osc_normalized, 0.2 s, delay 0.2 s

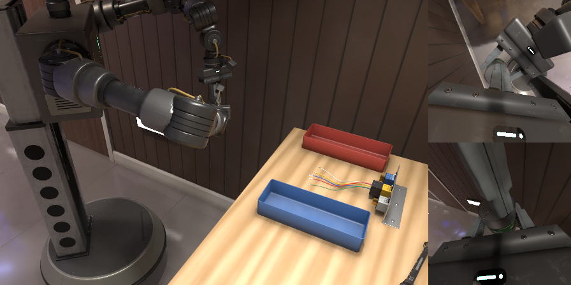R 512 -67 864, 22 91 -34, 97 -23 0, 58. L 516 -95 913, 5 -16 -99, -95 -30 0, 0. Camera 259 -1140 1448, 19 81 -55, 97 -23 0

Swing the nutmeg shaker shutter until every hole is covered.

[0.000, 0.000, 0.000, 0.000, 0.000, 0.000, 0.08, 0.012, 0.011, 0.000, 0.002, 0.006, 0.198, 1.00]
